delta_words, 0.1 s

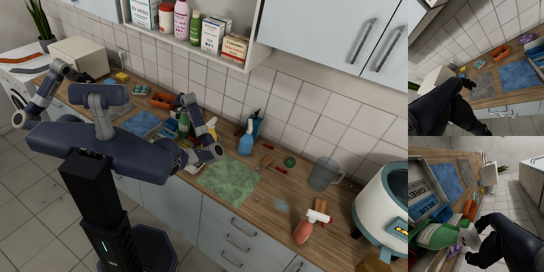R -56 967 1236, 33 80 50, -82 -2 57, 51, tips 15 14 124, 24 80 126, 7 80 125, -10 41 62, -21 39 57. L -579 855 1182, 0 100 0, -26 0 -96, 96, tips 15 12 123, 24 -105 124, 6 -106 125, -10 -40 66, -21 -38 60. Base. Camera 1197, 5 70 72, 100 -7 0

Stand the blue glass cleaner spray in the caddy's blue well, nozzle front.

R up 5 near 1 open 1t500500500i500500500m500500500r500500502l500500502 L right 0 tipaway 0t500500500i500500500m500500500r500500500l500500500 B500500500
